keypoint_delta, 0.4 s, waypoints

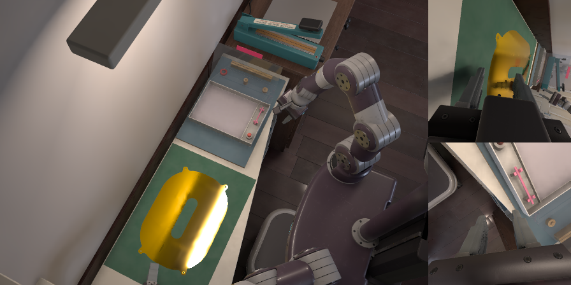R 246 1336 712, -24 97 9, -66 -23 72, 42. L -205 1371 152, 0 52 85, 24 -83 50, 50. Base. Camera 1419, 0 91 41, 100 0 0

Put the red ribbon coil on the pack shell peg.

R577500601419478480466479507 L500500501499501500499501499 B500500500
